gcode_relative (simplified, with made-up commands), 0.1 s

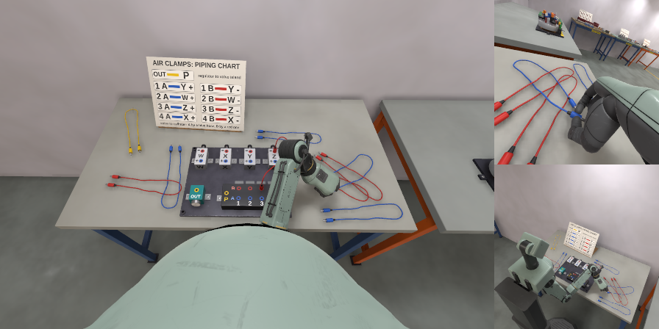R 511 -284 31, 22 -14 -97, -53 -84 0, 0, tips 22 42 128, 25 68 131, 8 54 76, -13 52 68. Base. Head 0 56. Camera 101 0 782, 56 0 -83, 0 -100 0

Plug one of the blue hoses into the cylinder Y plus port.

G91 G1 X0.1 Y-0.5 Z2.5 A0.0 B0.0 C1.5 S0.0
